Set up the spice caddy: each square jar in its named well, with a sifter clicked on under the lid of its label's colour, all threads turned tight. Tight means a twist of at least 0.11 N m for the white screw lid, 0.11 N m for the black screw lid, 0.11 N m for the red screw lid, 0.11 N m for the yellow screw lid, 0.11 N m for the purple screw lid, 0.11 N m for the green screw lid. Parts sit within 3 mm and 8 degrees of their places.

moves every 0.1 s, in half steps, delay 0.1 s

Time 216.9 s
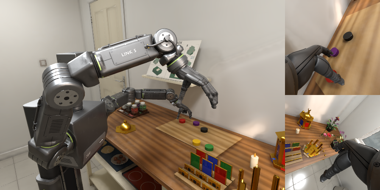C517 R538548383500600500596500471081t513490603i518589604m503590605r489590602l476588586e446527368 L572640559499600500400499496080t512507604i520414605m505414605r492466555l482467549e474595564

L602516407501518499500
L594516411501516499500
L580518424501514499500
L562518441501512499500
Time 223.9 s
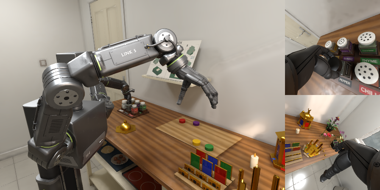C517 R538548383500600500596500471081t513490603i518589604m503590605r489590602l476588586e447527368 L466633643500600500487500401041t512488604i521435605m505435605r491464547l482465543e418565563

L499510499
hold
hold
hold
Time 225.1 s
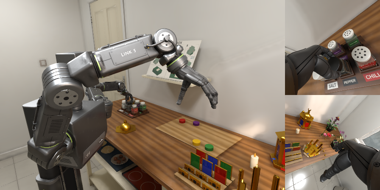C517 R538548383500600500596500471081t513490603i518589604m503590605r489590602l476588586e447527368 L466634643499600499432499426041t513489604i521436605m505435605r491464547l482465543e411582565

L500500497502594496500
hold
hold
hold
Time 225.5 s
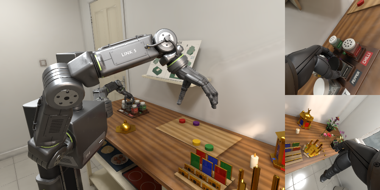C517 R538548383500600500596500471081t513490603i518589604m503590605r489590602l476588586e447527368 L466634643500600500403500475041t514489604i521435605m505435605r491464547l482465543e422592569

hold
hold
L501500499500494500500t499493500i499503500m500503500
L501500499500486500500t500499500i500500501m500501500
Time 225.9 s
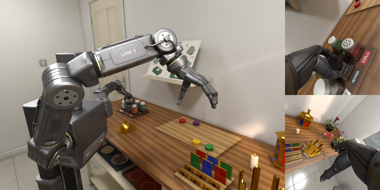C517 R538548383500600500596500471081t513490603i518589604m503590605r489590602l476588586e447527368 L466634643500600500403500477041t514489604i521435605m505435605r491464547l482465543e423592569

L500500500500462500500t500501500i500499500m500499500
L497500500500434500500t500501500i500498500m500498500
L497498500500402500500t500502500i500498500m500497500e430444475
L499498496501382499500t500502500i500497500m500497500
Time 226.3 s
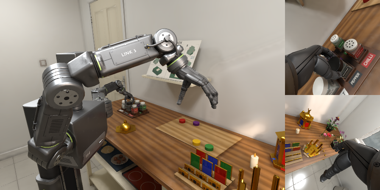C517 R538548383500600500596500471081t513490603i518589604m503590605r489590602l476588586e447527368 L466635643499600500409499459045t514491605i521434605m505434605r491464547l482465543e417591568

L500496494500372497500t500504500i500495500m500495500r500502502l500500501
L502498493502368496500t499502500r501503503l501502503
L502498496502366496500t499501500r500501505l501502504e585374494
L501500499503364497500i499499500r500500503l500501502
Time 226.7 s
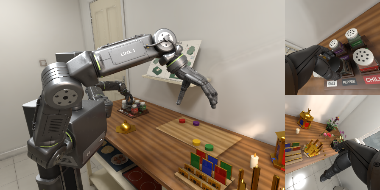C517 R538548383500600500596500471081t513490603i518589604m503590605r489590602l476588586e446527368 L466634643499600499456499410053t514494605i521429605m505429605r491466549l482466544e413573564

L499500499501362499500r500500502l500500501
L497498500503360500500t500499500r500500502l500500501
L497498500503358500500
L499498499503364500500r500500502l500500501e618540520
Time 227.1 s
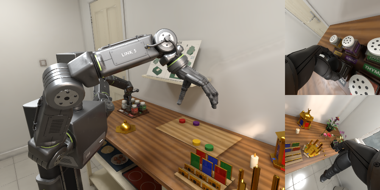C517 R538548383500600500596500471081t513490603i518589604m503590605r489590602l476588586e447527368 L467635643500600499531499405053t513494605i520428605m505428605r492466552l482467547e430561565

L499500496500400500500r500500502l500500501
L499500496500442500500l500500501
Ll501500501
Lr500500501l501500501
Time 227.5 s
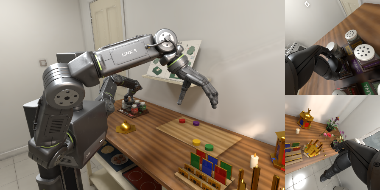C517 R538548383500600500596500471081t513490603i518589604m503590605r489590602l476588586e446527368 L467635643500600500580500441053t513494605i520428605m505428605r492466555l482467548e445567568

Ll500500501
Ll500500501
L500498497500504500500t500495500i500504500m500505500
L500498497500508500500t500490500i500510500m500511500
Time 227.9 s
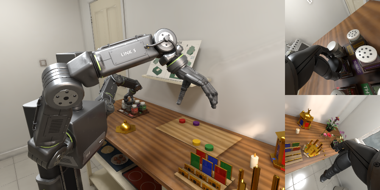C517 R538548383500600500596500471081t513490603i518589604m503590605r489590602l476588586e446527368 L466635643500600500582500443053t513494605i520428605m505428605r492466556l482467549e446567568

L497498497500522500500t500488500i500512500m500512500
L496498498500544500500t499493500i500512500m500503500
L496498498500574500500t500496500i500500499m500501499
L497498497499604499500t500490499i499500499m500503498r500500498l500500499
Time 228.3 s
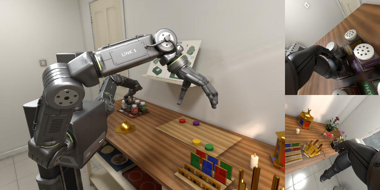C517 R538548383500600500596500471081t513490603i518589604m503590605r489590602l476588586e446527368 L467635643499600500576501434042t513490605i520436606m505435606r492466556l482467550e444565568

L497498497499624499500t500486498i499502499m500505498l501500498e406468479
L497498497499636499500i499505499r500500497
L497498497501640499500t500487498i500507499m500508498l501500498
L496498498501638499500r500500498l500500498
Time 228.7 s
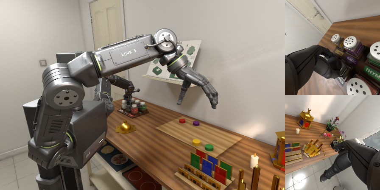C517 R538548383500600500596500471081t513490603i518589604m503590605r489590602l476588586e446527368 L467635643500600499521499402041t514488605i520434605m505434605r492466554l482467548e430560564

L494498500503636497500r500500498l500500498
L496498501503636497500r500500498l500500498
L497498500502636496500
L497500500500638497500t499487498i499505500r500500498l500499498
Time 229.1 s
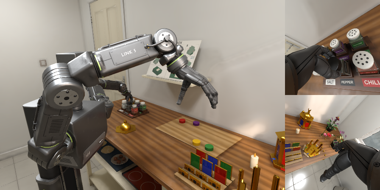C517 R538548383500600500596500471081t513490603i518589604m503590605r489590602l476588586e447527368 L467635643499600499446499416041t514488605i520435605m505434605r492466551l482467546e412574564

L499500499500628497500
L502500496500590494500
L503500494499548496500m501507499r500499498l500499499
hold
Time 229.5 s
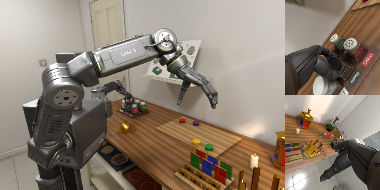C517 R538548383500600500596500471081t513490603i518589604m503590605r489590602l476588586e447527368 L466635643500600500404500471041t514488605i520435606m505435605r492467549l482466544e420591569

hold
L499498499
Lt499490499i499504499m500505499r500499499
Lt499492499i499503499
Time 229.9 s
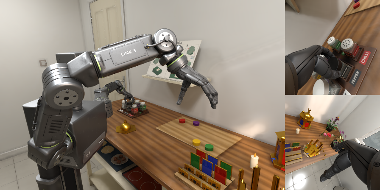C517 R538548383500600500596500471081t513490603i518589604m503590605r489590602l476588586e447527368 L467635643500600499402500478041t514488605i520435606m506434606r492466548l482465543e423592570

L499498499500496500500t499496500i500501500m500502500
L497498500501492499500t500499500i500500501m500499500r500501501
L497498500501472499500t500501500i500499500
L497500500500448500500t500501500i500498500m500498500
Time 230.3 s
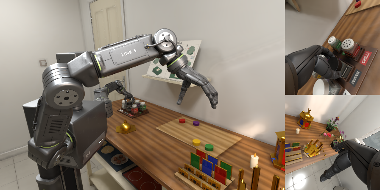C517 R538548383500600500596500471081t513490603i518589604m503590605r489590602l476588586e447527368 L467635643500600500403500475043t513490605i520434606m505433606r492465548l482465543e423592569

L496500498500420500500t500502500i500498500m500498500e427460475
L497498497500398500500t500503500i500496500m500496500
L499496496501384499500t500504500i500495500m500495500r500500502l500501501
L500496494501378499500t499502500r500499504l500502504
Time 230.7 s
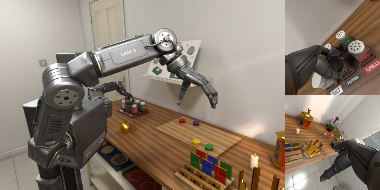C517 R538548383500600500596500471081t513490603i518589604m503590605r489590602l476588586e447527368 L466635643499600500424499435049t513493605i520431606m506430606r492466548l482465543e413586566

L502498496502376496500r500500504l500501503
L502500496502376496500
L499500499503374497500r500500502l500500501
L500500500501374499500l500500501e619452506
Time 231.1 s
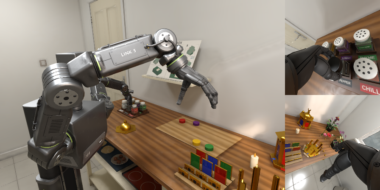C517 R538548383500600500596500471081t513490603i518589604m503590605r489590602l476588586e447527368 L467635643500600499485499401054t513494605i520428606m506427606r492466552l482467546e419565564

L499498501503374500500r500500502l500500501
L497498500503374500500r500501502l501500503
L497498500501374501500
L497498497500374500500m500501500e610560517
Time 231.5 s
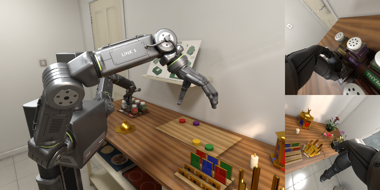C517 R538548383500600500596500471081t513490603i518589604m503590605r489590602l476588586e447527368 L466635643500600500553500415054t513494605i520428606m505427606r492466555l482467549e437559565

L500500494500402500500
L500500494500440500500
hold
hold
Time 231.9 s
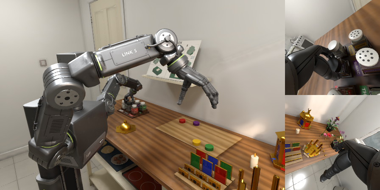C517 R538548383500600500596500471081t513490603i518589604m503590605r489590602l476588586e446527368 L467635643499600500588501453054t513494605i520428606m505428606r492467555l482467550e451567568

hold
hold
L500500497499506499500t500497500i500503500m500504500
L500500497499514499500t500492500i500508500m500510500
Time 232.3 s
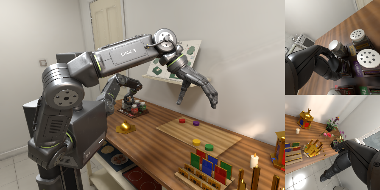C517 R538548383500600500596500471081t513490603i518589604m503590605r489590602l476588586e446527368 L466635643499600500589501454053t513494605i520428606m505428606r492467555l482467550e452568568

L497500497500534500500t500489500i500511500m500512500e482468492
L496498498501554499500t500489500i500512500m500507500
L497498497501582499500t500499500i499501500m500502499
L497498497499604499500t500494499i499502499m500504498l500500499
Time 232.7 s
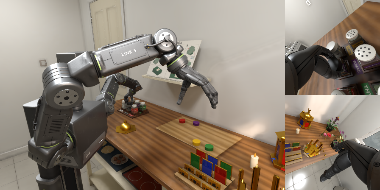C517 R538548383500600500596500471081t513490603i518589604m503590605r489590602l476588586e446527368 L467635643500600500577501436042t513490605i521436606m505435607r492467555l482467550e450564567

L497498497500620500500t500488498i499504498m500506497r500500498l500500498
L497498497500626500500t500486498i499505499
L497498497500628497500t500486498i499506499m500507498r500500497l500500498
L497496497500626497500l500500498
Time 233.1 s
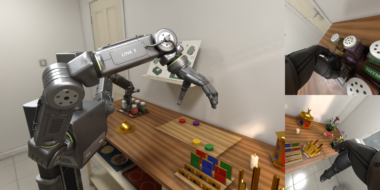C517 R538548383500600500596500471081t513490603i518589604m503590605r489590602l476588586e446527368 L467635643500600500521500402041t513489605i520436605m505435605r492467553l482467548e437556564

L496496498501626499500r500500498
L496498498501626499500r500500498l501500498
L496498501501628499500
L497500500501628499500t499487498r500500498l500500498
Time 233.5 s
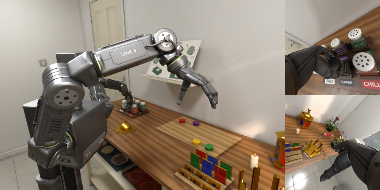C517 R538548383500600500596500471081t513490603i518589604m503590605r489590602l476588586e447527368 L467635643499600499451499413041t513489605i520436605m505435605r492467551l483467546e416567564

L497500500500630497500
L500500497500624497500
L502498496502590496500r499499499l500499499
hold
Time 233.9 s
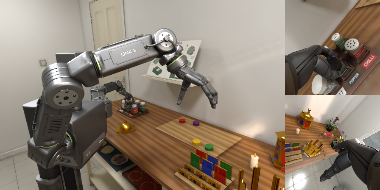C517 R538548383500600500596500471081t513490603i518589604m503590605r489590602l476588586e447527368 L466635643500600499406499466041t513489605i520436605m505435605r492467549l482467544e417589568

L499498496
L497496497501506501500
Lt497486498m500506499r500499499l500499499
hold
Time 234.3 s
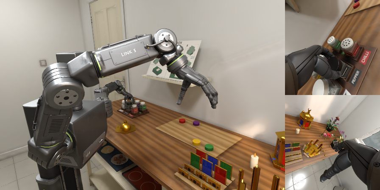C517 R538548383500600500596500471081t513490603i518589604m503590605r489590602l476588586e447527368 L466635643501600500402501479042t514490605i519435605m505436605r491466548l482466544e423592570

hold
L497496497500496500500t498493499i500504499m500503499
L497496497500488500500t501500500i501500500m500500499r500501501l500501501
L497496497500464500500t500501500i500499500m500499500
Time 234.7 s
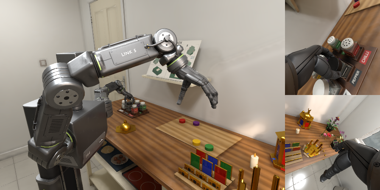C517 R538548383500600500596500471081t513490603i518589604m503590605r489590602l476588586e446527368 L466635643500600500403500477043t514490604i519435605m506435605r492465548l482465543e423591570

L497496497500440500500t500502500i500498500m500499500e436470478
L497498497500412500500t500502500i499497500m500498500
L497498497500392500500t500503500i500497500m500497500
L499498496501382499500i500495500m500494500r500500502l500500501
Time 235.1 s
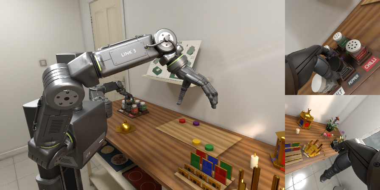C517 R538548383500600500596500471081t513490603i518589604m503590605r489590602l476588586e447527368 L466635643499600500417499444047t514492604i519432605m506433605r492466549l482466544e414587567

L499498496503378497500t499501500l500500503
L502498496502376496500r500499504l500501502
L502500496502374496500r500500503l500500502
L499500499501374499500i501500500r500501503
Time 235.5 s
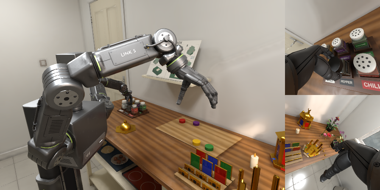C517 R538548383500600500596500471081t513490603i518589604m503590605r489590602l476588586e447527368 L466635643499600499472499404054t513494604i519428605m506428605r492466552l481466546e418565563

L497500500503372500500r500501502l501500501
L497498500503372500500r500500502l501501503
L497498500503372500500r500499502
L497498500503372500500
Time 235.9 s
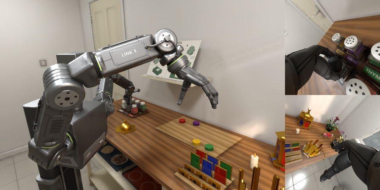C517 R538548383500600500596500471081t513490603i518589604m503590605r489590602l476588586e447527368 L467635643500600500542500409054t513494604i520428605m506428605r492467555l482467549e439556563

L497498497500380500500e590572522
L499500496500414500500
L500500494499452499500
hold
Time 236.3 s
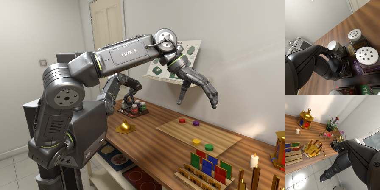C517 R538548383500600500596500471081t513490603i518589604m503590605r489590602l476588586e446527368 L467635643500600500587501450054t513494604i520428605m506428605r492466556l482467550e453565567

hold
hold
hold
L497498500500506500500t500494500i500506500m500506500
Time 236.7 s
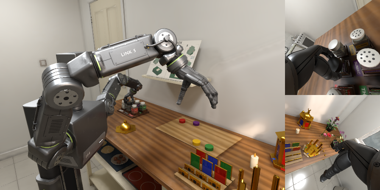C517 R538548383500600500596500471081t513490603i518589604m503590605r489590602l476588586e446527368 L467635643500600500589500454054t513494604i520428605m506428605r492466556l482467550e454567567

L496500498500516500500t500489500i500511500m500511500
L494498500500536500500t500488500i500512500m500512500
L496498498500562500500t499500500i500509500m500506500
L496498498500592500500t500492499i499502499m500502499r500500499
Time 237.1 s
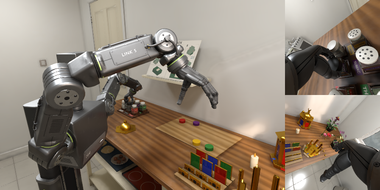C517 R538548383500600500596500471081t513490603i518589604m503590605r489590602l476588586e446527368 L466635643500600500583500444042t513490605i521436606m506435606r492466556l482467550e453565567

L497498497501616499500t501482497i499504499m499505498r500500497l500500498
L497498497500630497500t501475495i499507498m499507497
L499498496500636497500m500509497l501500498
L497498497500638500500t500477495i499512498m500512497r500500498l501499498
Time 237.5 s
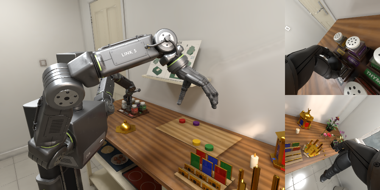C517 R538548383500600500596500471081t513490603i518589604m503590605r489590602l476588586e446527368 L467635643500600500532500405040t514487604i520435605m505434605r492466553l482467548e441556564

L496498498501636499500r500500498
L494498500501630499500i498512498r500500498l500500498
L494498500503622497500r500500498l500500498
L496498498503604497500
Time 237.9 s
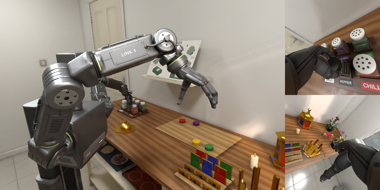C517 R538548383500600500596500471081t513490603i518589604m503590605r489590602l476588586e447527368 L466635643499600499458499409040t513488604i520436605m505435605r492466551l482466546e419564563

L499500499500588497500r500500498l500500498
L499500499501574499500
L499498499501570499500t499480496i499510498m501510497r500499498l500499499
L499498499501566499500t498479495i499511498m501510497l500499499
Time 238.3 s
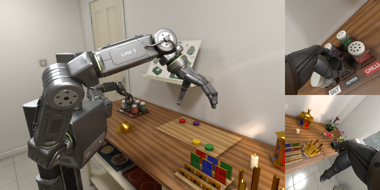C517 R538548383500600500596500471081t513490603i518589604m503590605r489590602l476588586e447527368 L466635643500600500419500441040t515488605i520435605m504435605r492466549l482466544e412584565

L499498499500566500500t497477495m501511497
L499498499500566500500t495477495r499499499l500499499
L499498499500564500500
L500498497500548500500
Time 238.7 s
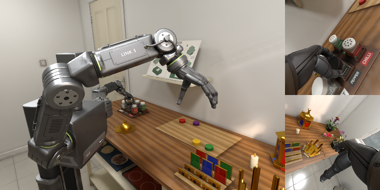C517 R538548383500600500596500471081t513490603i518589604m503590605r489590602l476588586e447527368 L466636643500600499403500474040t519488604i520435605m505436605r492465547l482465543e420591569

L497498497500496500500t490478495i500512498m501509497r500499500
Lt486477495
hold
Lt486478495
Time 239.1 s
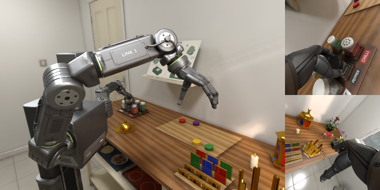C517 R538548383500600500596500471081t513490603i518589604m503590605r489590602l476588586e447527368 L466636643500600499403500477040t519487605i520435605m505436605r491464547l482465543e425592570

L499498499
Lt490481496i500510499m501508498
Lt495492499i500504500m500503500
L497496497t501500500i500499500m500499500
Lt500501500i500499500m500499500
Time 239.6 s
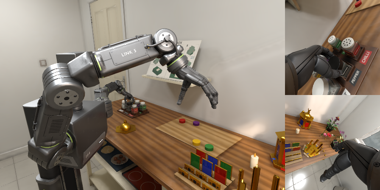C517 R538548383500600500596500471081t513490603i518589604m503590605r489590602l476588586e447527368 L466636643500600499403500476041t517488605i520434606m505435606r491464547l482465543e423592569

L499494499t500501500i500498500m500498500
L499480496t499502500i500498500m500498500
L502462493t499504500i500496500m500495500
L510452479500502500500t497510500i500491500m500490500r500500503l500501501
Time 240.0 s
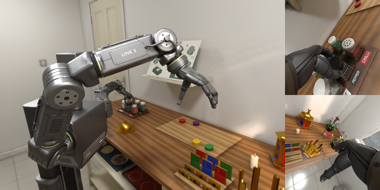C517 R538548383500600500596500471081t513490603i518589604m503590605r489590602l476588586e447527368 L466634643500600499403500477046t518491605i520431606m505433606r491464547l482465543e423591570

L524454464500504500500t496513500i500487500m500486500r500502505l501502504
L543464438500508500500t496513500i500486500m500486500r500501503l500501503
L562476414500510500500r500502503l500501505e445476480
L574488395500512500500r500502503
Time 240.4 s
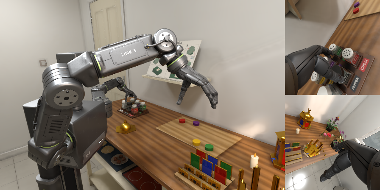C517 R538548383500600500596500471081t513490603i518589604m503590605r489590602l476588586e447527368 L471627637500600500402500479076t514505605i521416606m505417606r492465551l482466546e418588568

L581496385499512499500l501501503
L585502381499512499500r500500502
L585504381497514497500l500500501
L585508381499514499500r500499501l500500501
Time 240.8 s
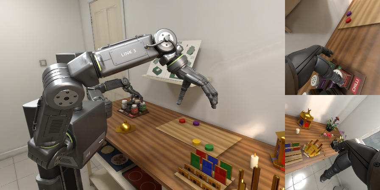C517 R538548383500600500596500471081t513490603i518589604m503590605r489590602l476588586e447527368 L485626619499600500401500486080t513507604i520414605m505415606r492467554l482467549e411584565

L584510382499514499500
L584512382499512499500
L584514382499512499500
L584514382499514499500
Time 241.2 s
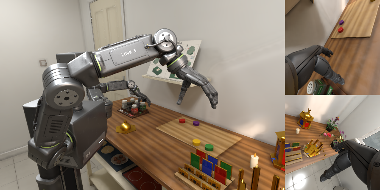C517 R538548383500600500596500471081t513490603i518589604m503590605r489590602l476588586e447527368 L500628600500600500400500493080t513507604i520414605m505415606r492466555l482467550e411581565

L584514382499514499500
L584514382499514499500
L584514382499512499500
L582516383499512499500
